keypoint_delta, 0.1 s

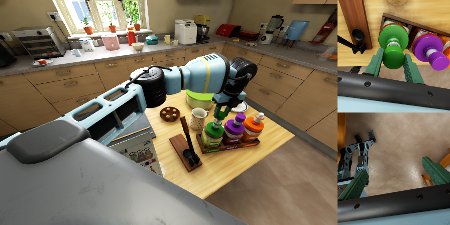R 519 271 -68, -10 97 -21, 90 0 -44, 110. L 242 369 369, 0 100 -1, 98 0 20, 40. Base. Head 26 44. Camera 622, 0 70 72, 100 0 0

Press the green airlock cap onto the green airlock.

R500500500 L501515500489499498511499502 B500500500
